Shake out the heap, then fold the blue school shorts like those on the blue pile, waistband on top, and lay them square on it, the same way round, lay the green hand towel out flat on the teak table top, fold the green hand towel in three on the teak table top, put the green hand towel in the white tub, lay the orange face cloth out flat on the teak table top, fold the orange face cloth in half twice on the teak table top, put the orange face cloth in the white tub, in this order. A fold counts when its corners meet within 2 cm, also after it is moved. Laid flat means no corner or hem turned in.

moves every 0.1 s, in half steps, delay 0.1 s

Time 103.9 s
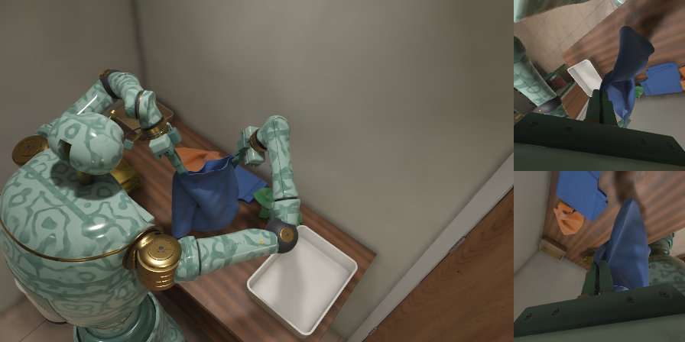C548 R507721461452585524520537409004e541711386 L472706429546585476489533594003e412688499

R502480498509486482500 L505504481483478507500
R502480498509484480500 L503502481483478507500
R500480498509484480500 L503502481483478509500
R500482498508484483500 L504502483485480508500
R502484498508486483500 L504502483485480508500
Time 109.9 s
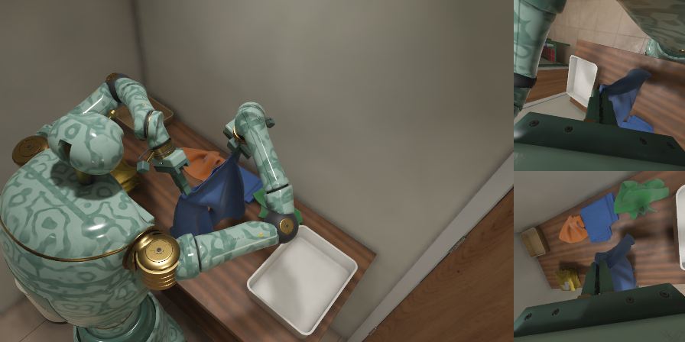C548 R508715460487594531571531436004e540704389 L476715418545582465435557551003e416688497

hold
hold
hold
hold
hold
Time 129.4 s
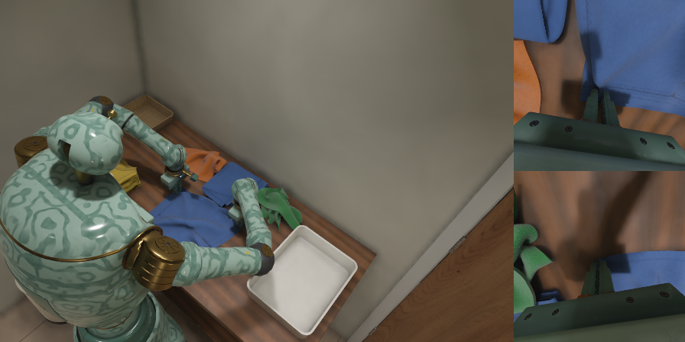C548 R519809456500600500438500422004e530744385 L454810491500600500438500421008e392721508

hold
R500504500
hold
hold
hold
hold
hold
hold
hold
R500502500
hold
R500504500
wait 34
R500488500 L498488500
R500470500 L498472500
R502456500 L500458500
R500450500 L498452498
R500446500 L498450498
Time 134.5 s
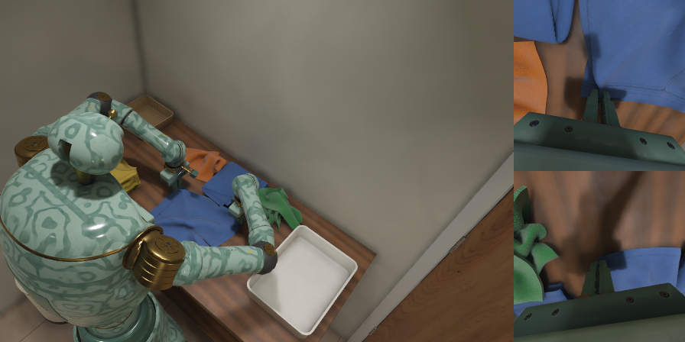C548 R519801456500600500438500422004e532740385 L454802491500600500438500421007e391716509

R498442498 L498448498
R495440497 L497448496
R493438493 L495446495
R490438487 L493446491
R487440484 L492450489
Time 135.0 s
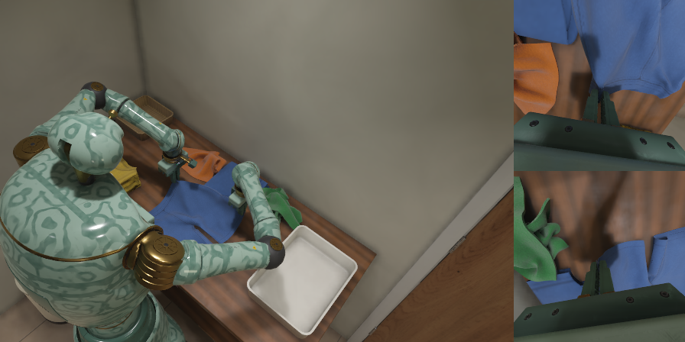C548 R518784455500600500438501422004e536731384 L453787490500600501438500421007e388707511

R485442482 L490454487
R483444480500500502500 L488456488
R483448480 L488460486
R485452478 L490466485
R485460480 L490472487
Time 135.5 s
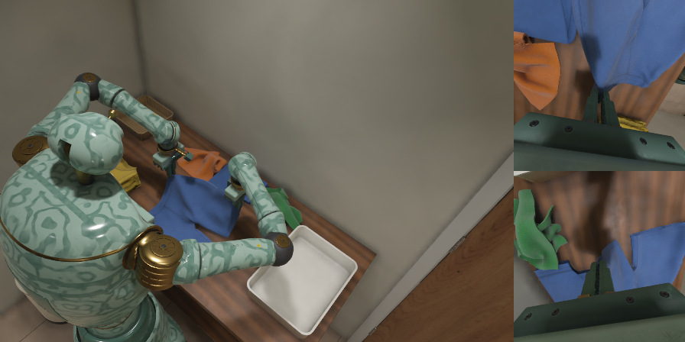C548 R513769449500600501438501421004e540722382 L450776486500600501438500421007e386699511

R485468484 L490478489
R491480491 L495488493
hold
hold
hold
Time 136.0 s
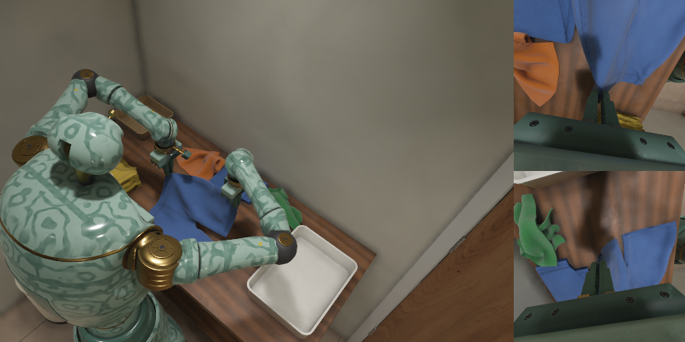C548 R512765447500600500438500422004e541719381 L449773485500600500438500421007e385697511

L498498500
hold
hold
hold
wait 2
R505504507 L505504507
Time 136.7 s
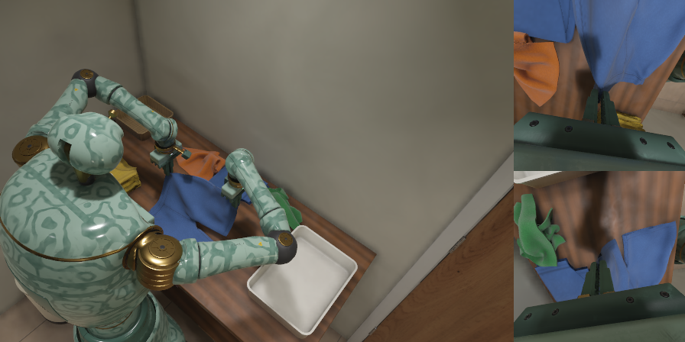C548 R512765447500600500438500422004e541719381 L449773485500600500438500421007e385697511

R513508516 L512508514
R518510524 L517512522
R520512525 L520514525
R523514529 L522516527
R525514531 L525516529
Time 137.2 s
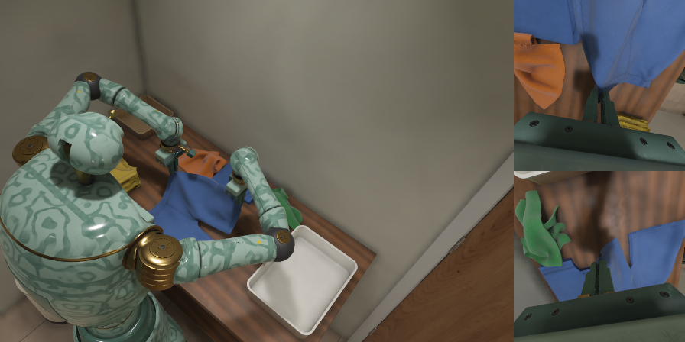C548 R516768454499600500438500422004e539721385 L454776491500600500438500421007e388700511

R525514533 L525516531
R523514533 L523516531
R523514529 L523516529
R520512525e487516520 L520514525
R518510524 L517512522
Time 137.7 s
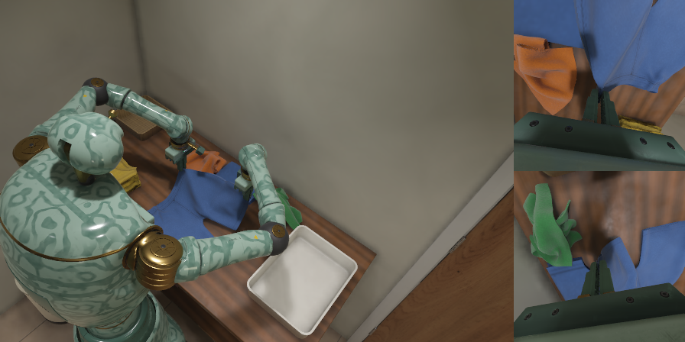C548 R523772462499600500438500421004e536724391 L461781499499600500438500421007e392705510

R515508520 L513510518
L508506511
R502500502
hold
hold
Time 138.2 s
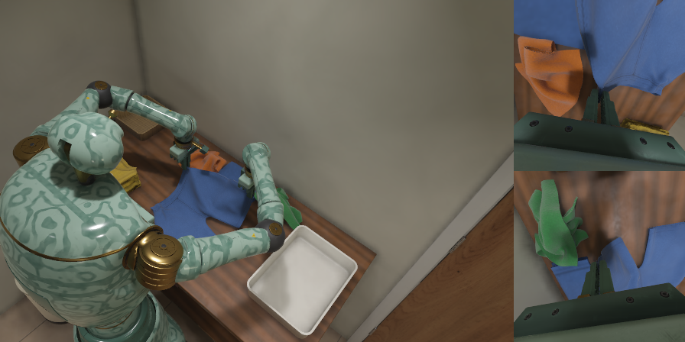C548 R525774465500600501438500421004e535725393 L463783502500600500438500421007e394706509

hold
hold
hold
hold
hold
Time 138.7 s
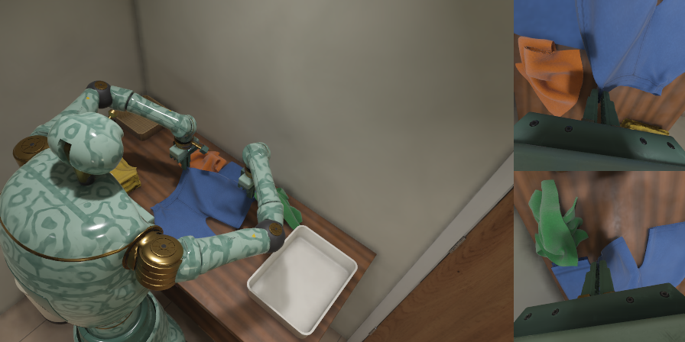C548 R525774465500600501438500422004e535725393 L463783502500600500438500421007e394706509

hold
hold
hold
hold
R498498498 L498498498
R493490491 L493494491
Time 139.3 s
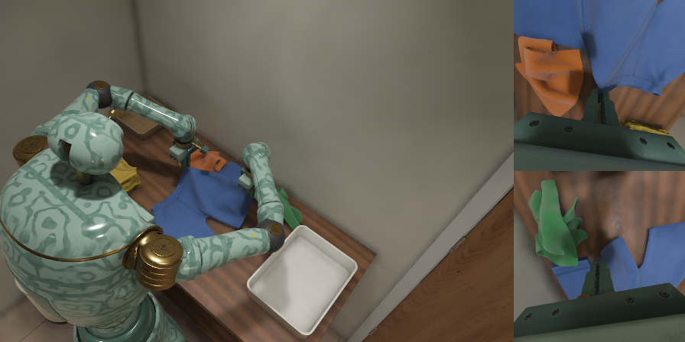C548 R525774465500600501438500422004e535725393 L462783502500600500438500421007e393706509

R485482482 L488490486
R480476475 L485490482502500498500
R478476473 L485490478
R477478471498502500500 L485490478502500500500
R473480470498502500500 L483492478502500500500
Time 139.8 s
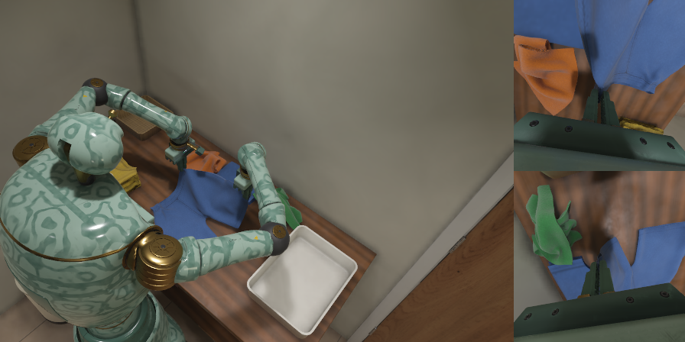C548 R520768459500600500438500422004e538722389 L459780497501600502438502421007e390704510

R473480468 L480492477502500498500
R473480468500502500500 L480492475502500498500
R471482466 L480494473502500498500
R470486464 L480494473502500498500
R468490462498502500500 L480496475504500499500
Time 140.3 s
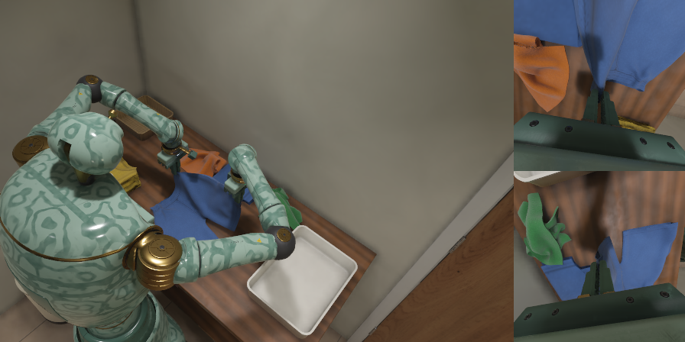C548 R512764450500600500437501423004e541718383 L454779490503600504438505421007e386702511

R466492461 L480496473504500499500
R468496460 L480498473502500498500e492488501
R466500461 L480502475502500498500
R466508461500502500500 L482504474504500497500
R465516459 L480508473504500497500
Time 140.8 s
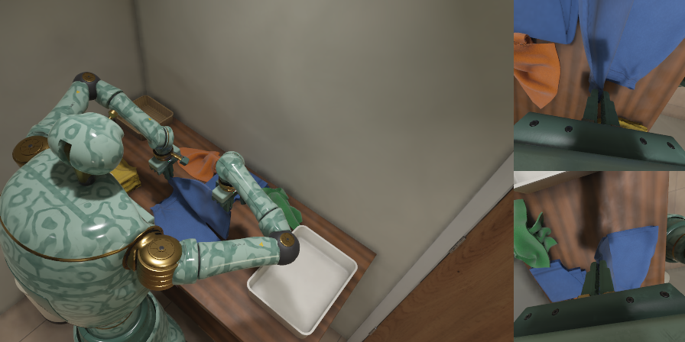C548 R503764439501600500435501424004e542716378 L448779483505600507439509421007e385700511

R465524457498502502500e500520484 L480512473504500497500
R463528459 L482514474504500497500
R464532461500502500500 L482516476504500497500
R466534461 L482518476504500497500
R468536460500502500500 L485518478505500495500
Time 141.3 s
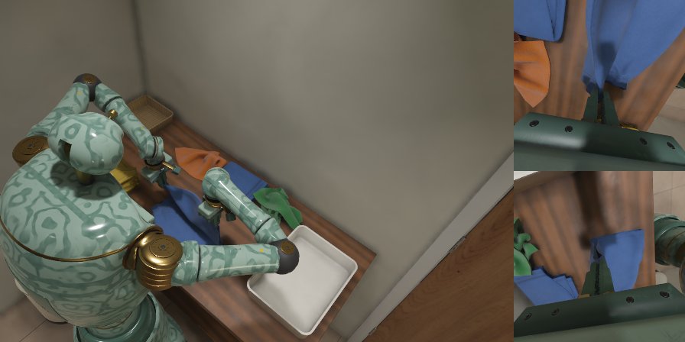C548 R494772428501600500434500425004e542722374 L443783477508599511439514422007e385702511

R468536462 L487518480
R468534464500502500500 L487518482504500497500
R471532466 L487518482504500497500
R473532468 L487518484504500497500
R473532472 L490518485504500497500
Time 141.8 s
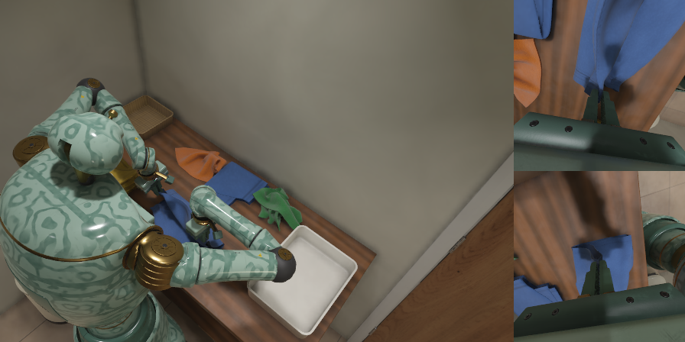C548 R486781418501600500433500426004e541728372 L440788472511598515440519423007e386706511

R476532473500502500500 L492518487504500497500
R478530473 L492518487
R478530475 L492520487502500498500
R480530477e488532488 L492520489504500497500
R483528480 L493516493
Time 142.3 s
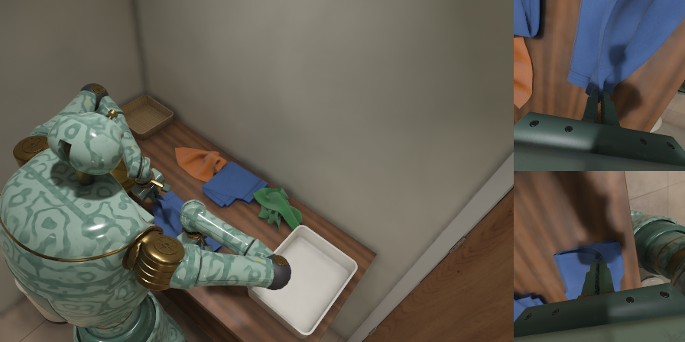C548 R480790412501600500432500426004e538736370 L438794468514598518440522423007e388711510

R483526480 L495516493502500498500
R485524482500502500500 L495516493502500498500
R488522486 L497514494
R493512491 L499508496
R497504496
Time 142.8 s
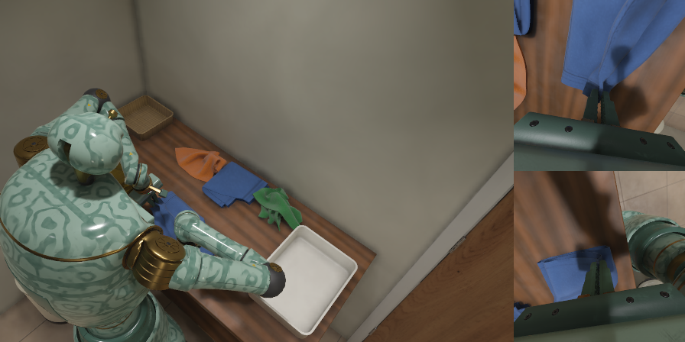C548 R476796408500600500432500427004e536741367 L437798467515597519440524423007e389715510

hold
L498498500
hold
hold
hold
R500510498 L498510498502500500500
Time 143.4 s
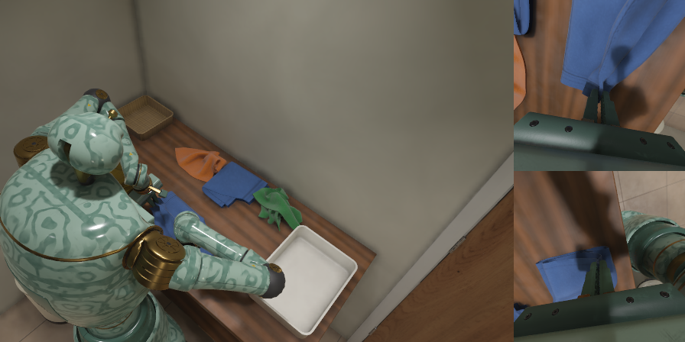C548 R476796408500600500432500427004e536741367 L437798467515597519440524423007e389715510

R499522494 L498520498
R499530492 L496526499
R499532494 L496528499
R499532494 L496526499
R499526494 L496522499
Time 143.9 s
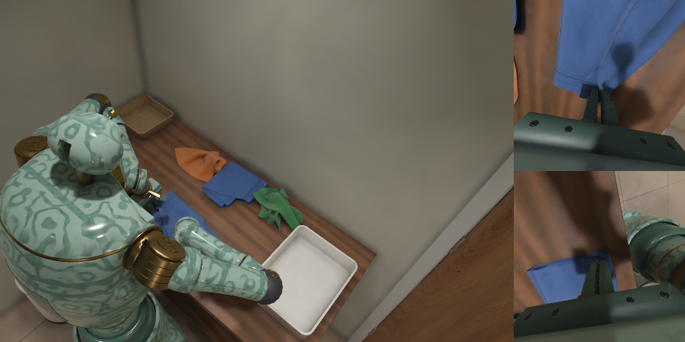C548 R476804406500600500432500427004e534745364 L436804467515597520440524424007e389720509

R499514496 L498512498500502500500
hold
L500500500
hold
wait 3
R495500495500500500528 L495498495500500500525
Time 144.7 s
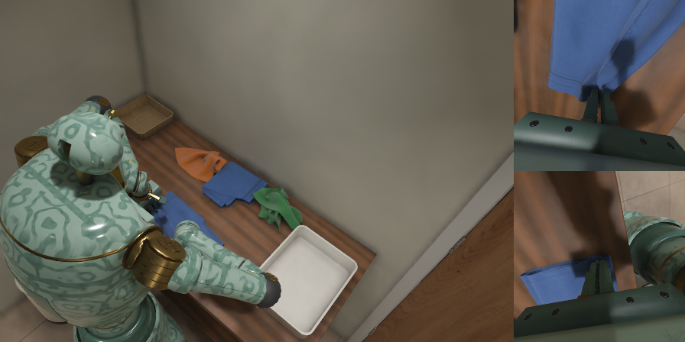C548 R476806406500600500432500427004e534746363 L436806467515597519440524424007e389722509

R493498491500500500540 L493496491500500500537
R492492489 L492492489
R492486489 L492488489
R495490493 L495490493
hold
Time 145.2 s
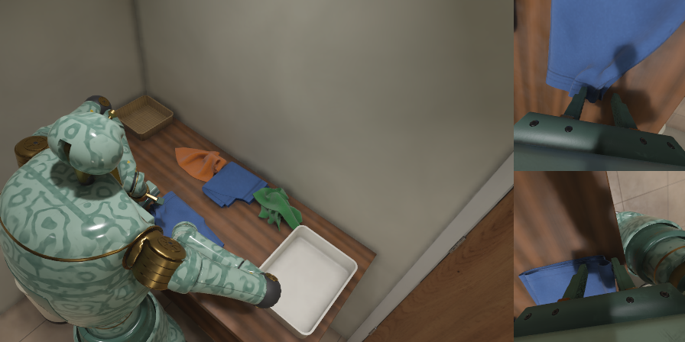C548 R474804403500600500432500427044e534746363 L434804464515597519440525424044e389721509

hold
hold
hold
R505486507 L498482500496500503500
R511472517 L498466500491498505500
R516464524 L500458502487498508500
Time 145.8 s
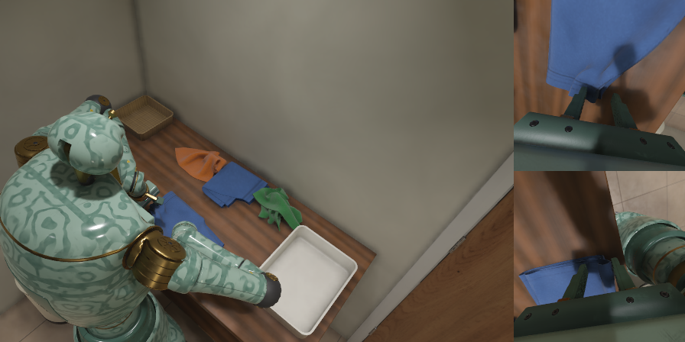C548 R475802405500600500432500427044e535744364 L434802464514598517439522424044e388718510

R520460527500498500500 L500454502487500510500
R523456529 L502450502491500507500
R523452533500496500500 L506448501493500505500
R521450535500494500500 L509448505493500505500
R522448539500494500500 L511448508493500507500
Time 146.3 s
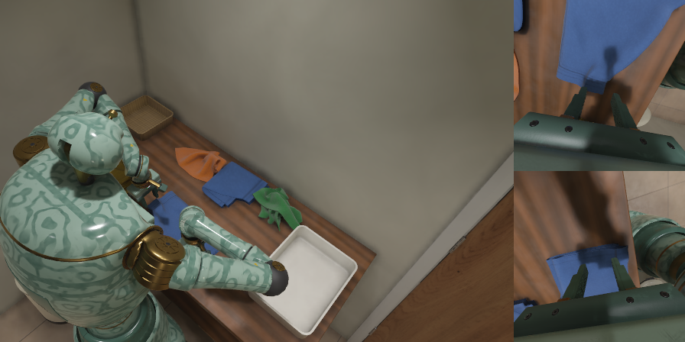C548 R481791413500600500434500425044e539735370 L435788465507599508439511422044e386705511

R522450539500496500500 L518450509493500505500
R522452537500496500500 L520456509495500505500
R519454534500496500500 L520460509495500505500
R515456532500496500500e505476518 L520464509495500505500
R512462528500496500500 L520472509496500503500
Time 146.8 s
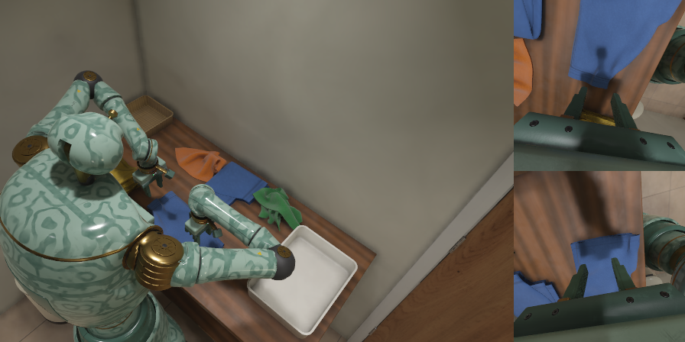C548 R487777423500600500437500422044e541725376 L440776468502600502439503421044e386696511

R511470523 L518478509496500503500
R506482513500498500500
L502496502
R500500500
hold
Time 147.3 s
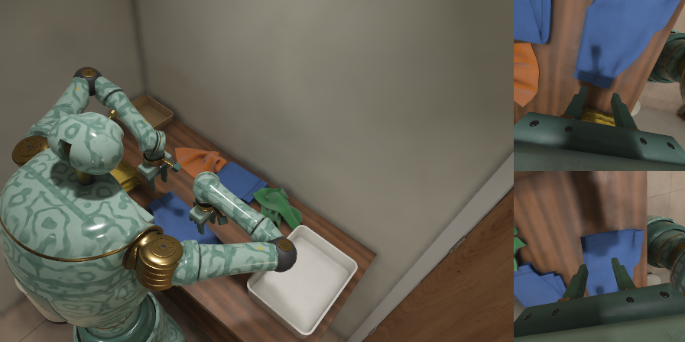C548 R489772427500600500439500421044e541722378 L443772469500600500439500421044e387694510

hold
hold
hold
L498500498
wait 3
R494514489500502500507 L500500500
R489532477500504500516
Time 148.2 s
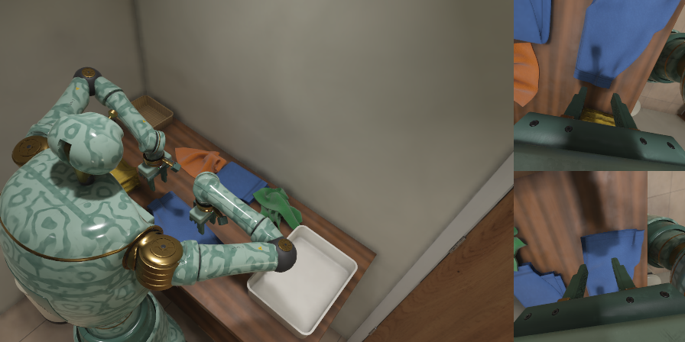C548 R489772427500600500438500421044e541723377 L443772469500600500439500421044e387694510

R486544472500504500500
R485548470500504500511
R485556470500504500500
R484562474500504500511
R489564477500506500500
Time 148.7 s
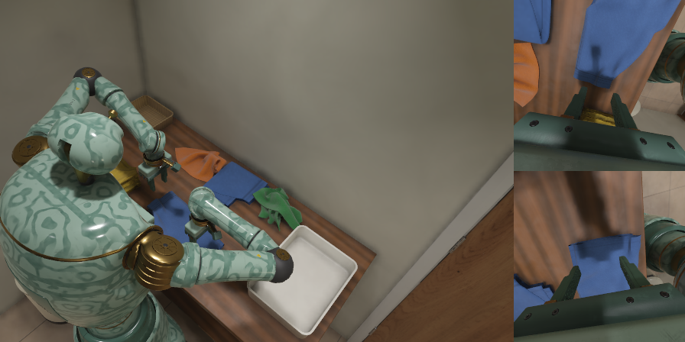C548 R485786419500600499435500424082e539733372 L443772469500600500439500421044e387694510

R491564481500506500503
R494562487
R495558493502502500500
R497550496
R498540498e486528486
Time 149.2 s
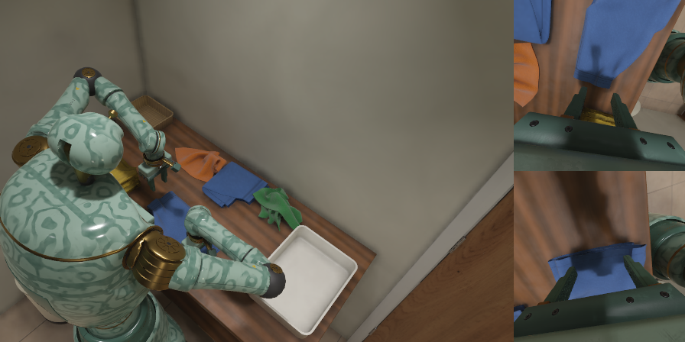C548 R483803416500600500433500426085e535743366 L443772469500600500439500421044e387694510

R498524498
hold
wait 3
R500500500
hold
hold
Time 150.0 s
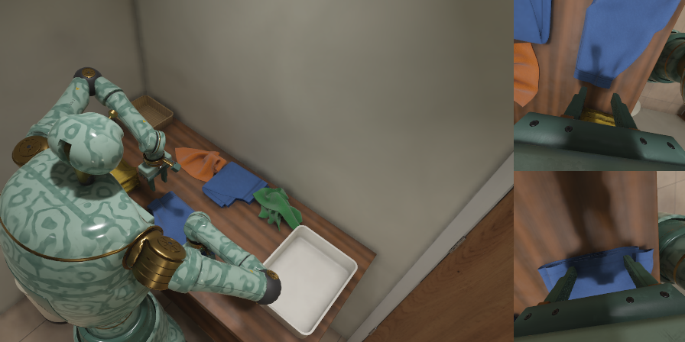C548 R483807416500600500433500426085e534746365 L443772469500600500439500421044e387694510

R500500500
R500502500
R502502502
R505500505
R509500509
R510500511
R510500511
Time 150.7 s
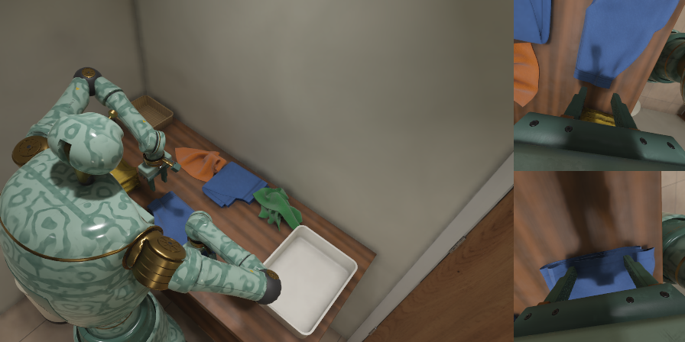C548 R484808417500600500433500426085e534745365 L443772469500600500439500421044e387694510

R510500513
R510502513
R510502511
R507500507
R505500503
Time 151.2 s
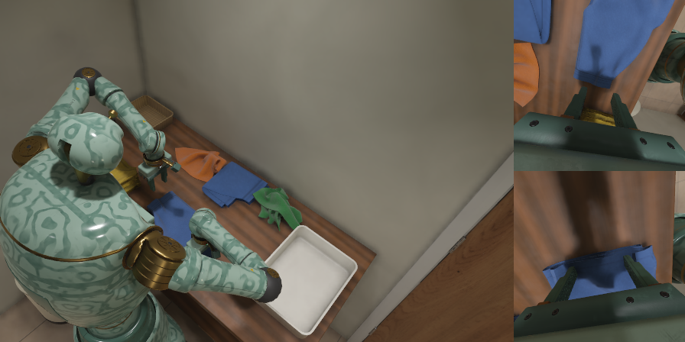C548 R487808420500600500433500426085e534745366 L443772469500600500439500421044e387694510

hold
hold
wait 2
R500478502500500500490
R501454504500500500490
R499436504500500500490
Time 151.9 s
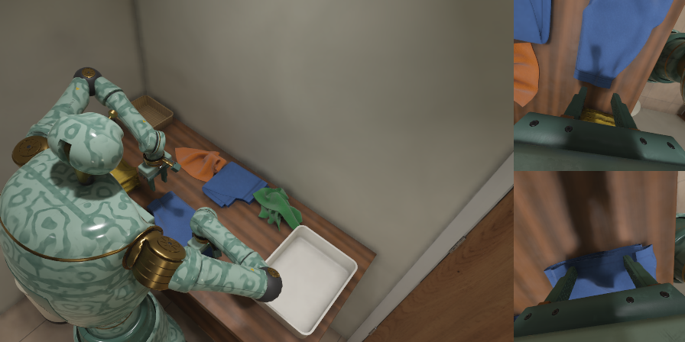C548 R487805421500600500433500426075e536742367 L443772469500600500439500421044e387694510

R499428504500500500482
R499424504
R497426505498500500493
R496434503
R498446502500500500500
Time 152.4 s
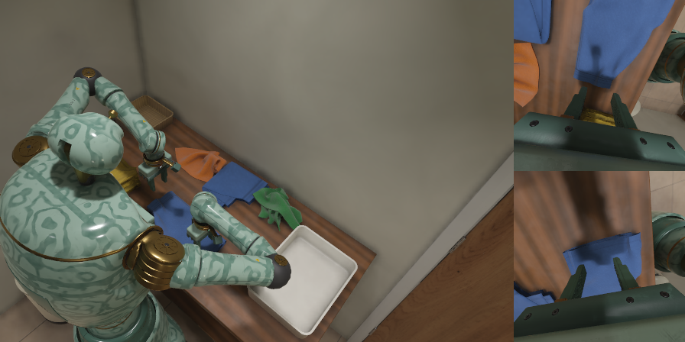C548 R487785422500600500433500426050e540730373 L443772469500600500439500421044e387694510

R500470502
hold
hold
hold
R509508509500500500497
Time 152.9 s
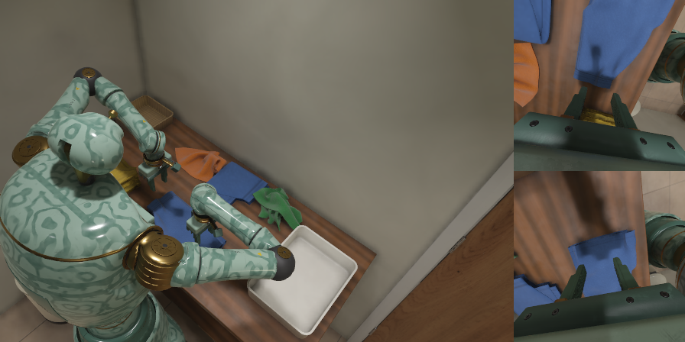C548 R487780422500600500433500426050e541727374 L443772469500600500439500421044e387694510

R521520517500498500491
R528530522
R530534524500500498494
R528538522500500498500
R526544522500498500495
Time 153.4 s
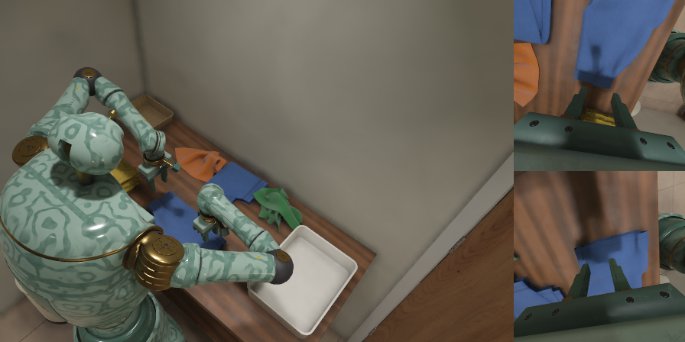C548 R493787428500600499433500426035e539732372 L443772469500600500439500421044e387694510

R523548519
R518550513e485536492
R512550510
R507546507
R505542505
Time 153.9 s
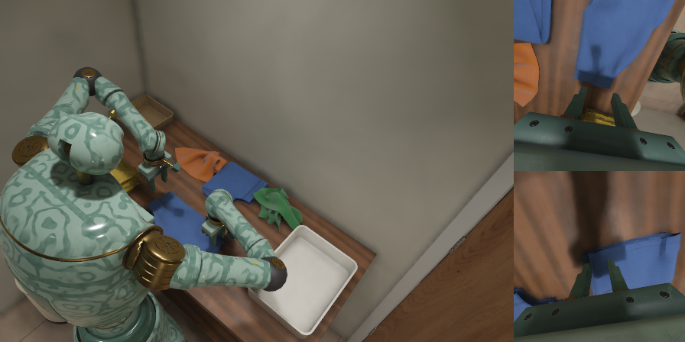C548 R498800432500600499434499425030e536740371 L443772469500600500439500421044e387694510

R503536504
R500520500
R500504500
hold
hold
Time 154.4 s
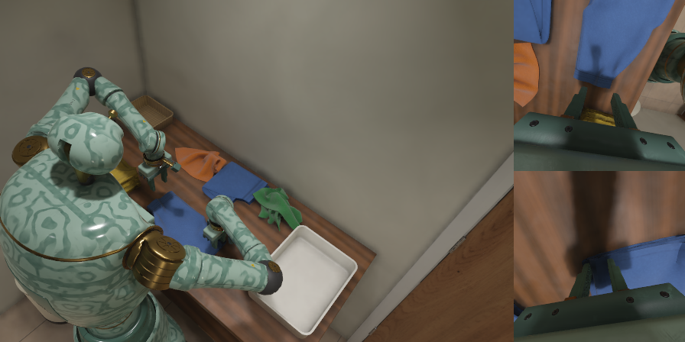C548 R499807433500600500434500425030e535743370 L443772469500600500439500421044e387694510

R500500498500498500490
R500500498500498500490
R498500500500500500494
R498498500
hold
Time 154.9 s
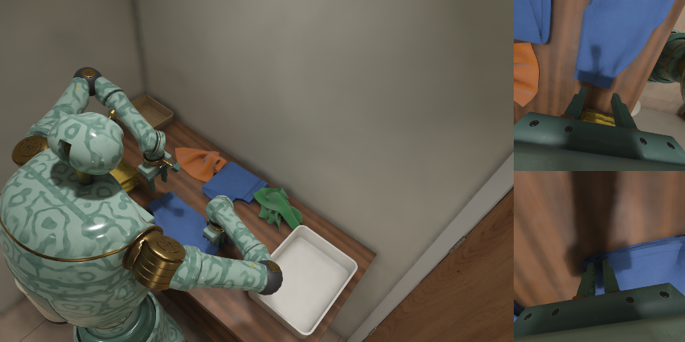C548 R499807433500600500434500425014e535743371 L443772469500600500439500421044e387694510

hold
R500500500500500500493
R500500500500500500493
R500500498500500500495
hold
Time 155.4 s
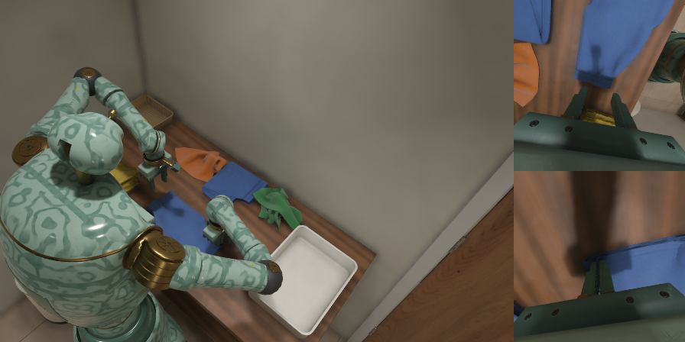C548 R499807433500600500434500425003e535743370 L443772469500600500439500421044e387694510

hold
R500500500
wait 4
R502494502
R503488504
R507490509
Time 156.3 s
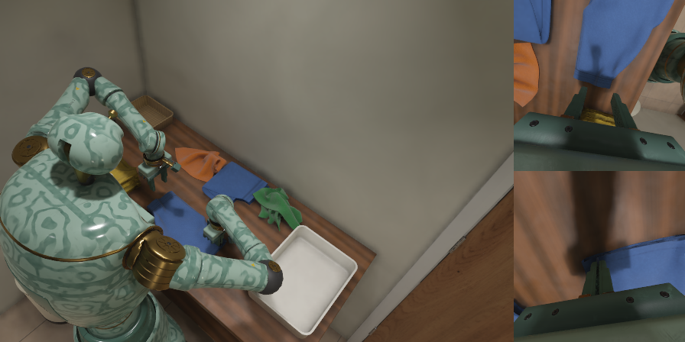C548 R499805433500600500434499425002e535742371 L443772469500600500439500421044e387694510

R512496514
R514500514
R512504510
R507506505
R502506502500500500520
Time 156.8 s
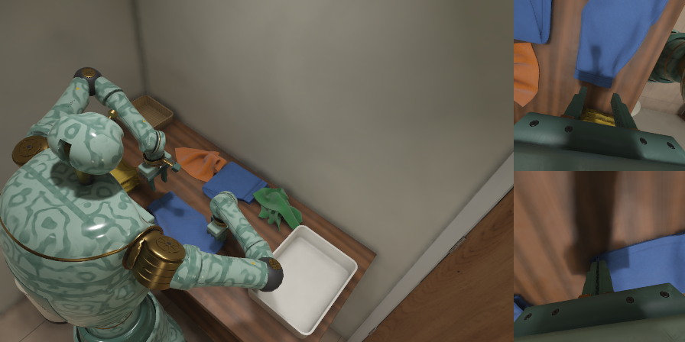C548 R502806436500600500434499425002e535742372 L443772469500600500439500421044e387694510

R502502502
R503500504
hold
R500498500
hold
hold
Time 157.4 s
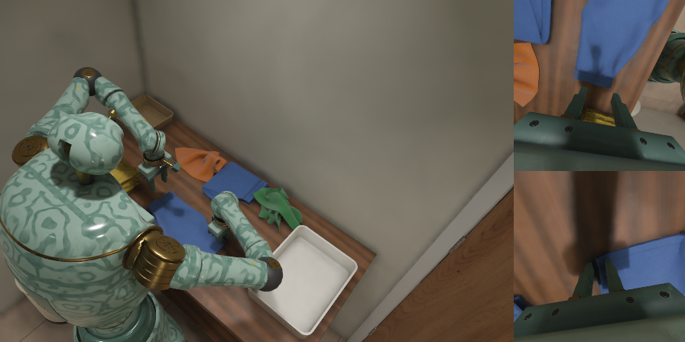C548 R502806437500600500434499425022e535742373 L443772469500600500439500421044e387694510

R500480498502500500505
R498460498502500500511
R493448495
R489442492498500500507
R481440485
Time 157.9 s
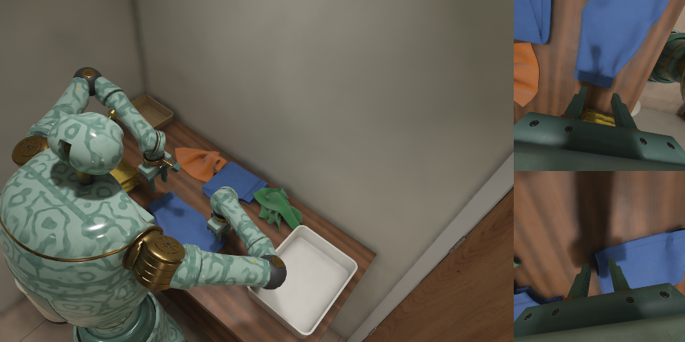C548 R501796436500600500434500425040e537737373 L443772469500600500439500421044e387694510

R476442477500500500506
R469446470
R465452467500500500504
R465460467
R469470468
